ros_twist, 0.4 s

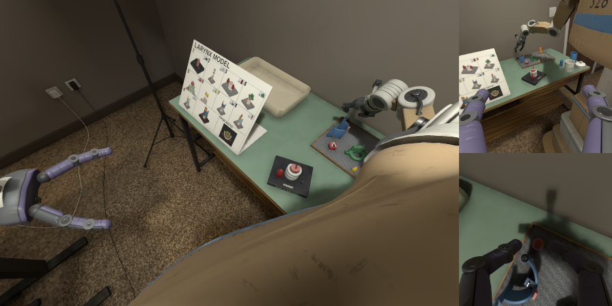R 274 -770 106, 33 -47 -82, -84 -55 -2, 37, tips 0 -27 146, 0 26 147. L 315 89 341, -24 -93 -28, -96 26 -4, 126, tips 0 75 146, 0 -74 147. Base. Camera 74 -38 666, 46 -28 -84, -53 -85 0

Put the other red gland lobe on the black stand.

right_twist: {linear: {x: -0.001, y: -0.023, z: -0.077}, angular: {x: 0.00, y: 0.01, z: -0.11}}
right_gripper: {position: 0.037}
right_thumb: {thumb_x: 0.000, thumb_y: 0.000, thumb_z: 0.000}
right_index: {index_x: 0.000, index_y: 0.000, index_z: 0.000}
left_twist: {linear: {x: -0.001, y: 0.000, z: 0.000}, angular: {x: 0.00, y: 0.00, z: 0.00}}
left_gripper: {position: 0.126}
left_thumb: {thumb_x: 0.000, thumb_y: 0.000, thumb_z: 0.000}
left_index: {index_x: 0.000, index_y: 0.000, index_z: 0.000}
cmd_vel: {linear: {x: 0.000, y: 0.000}, angular: {z: 0.000}}
